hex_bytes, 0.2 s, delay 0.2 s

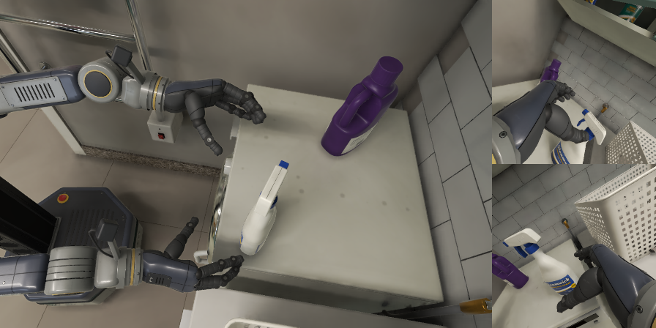R -13 556 159, 63 40 67, 75 -6 -66, 96, tips 15 -12 123, 21 106 124, 4 106 125, -13 107 122, -28 104 102. L 20 395 305, 68 32 -66, -73 15 -67, 82, tips 15 2 124, 21 -95 125, 4 -95 125, -12 -96 122, -28 -97 106. Camera 697, 7 85 52, 100 -9 0

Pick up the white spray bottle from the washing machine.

7AE84F8527C088285000080080080080080080080080080080080080080080080082C8258768488947C825C800800800800800800800800800800800800800800800
